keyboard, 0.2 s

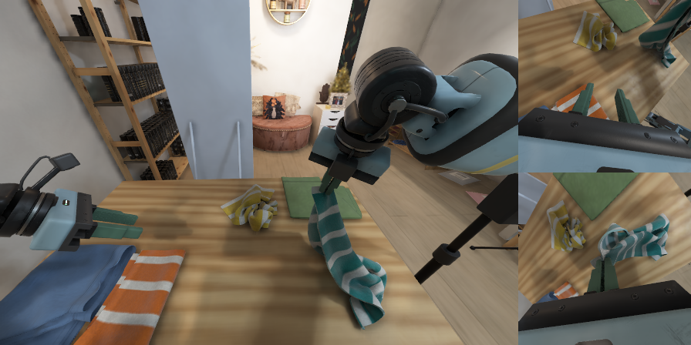R 144 234 285, -5 96 27, 87 17 -45, 3. L -261 290 230, 56 73 40, 67 -11 -73, 40. Base. Head -3 34. Camera 808, 0 57 82, 100 0 0

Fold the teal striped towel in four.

R> a11 r23 s1 i3 q6 l1 x3 L> d2 r3 w2 i1 e1 l1
